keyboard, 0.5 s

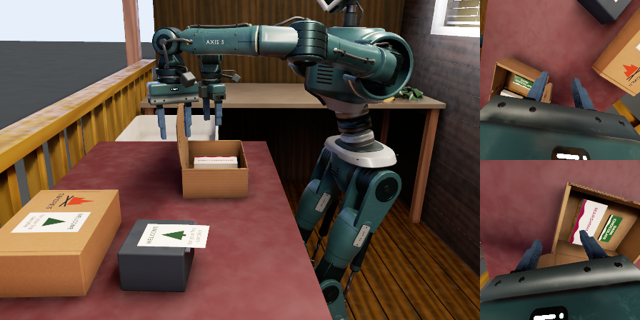R -88 312 1307, 1 100 0, 50 -1 -86, 74. L -150 254 922, 3 100 -2, -94 2 -34, 47. Base. Camera 476, 0 33 94, 100 -1 0

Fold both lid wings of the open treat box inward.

R> a33 r25 w53 q21 l1 x7
